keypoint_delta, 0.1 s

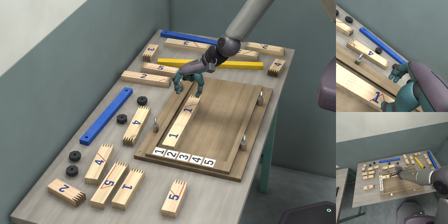R 49 1030 1541, -9 100 1, -94 -9 33, 53, tips 15 13 124, 24 80 126, 6 80 125, -10 40 65, -21 39 59. Base. Camera 1148, -1 59 81, 100 2 0

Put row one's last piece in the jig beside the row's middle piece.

R502499502504501498496500501t500500500i500500500m500500500r500500500l500500500 B507514500
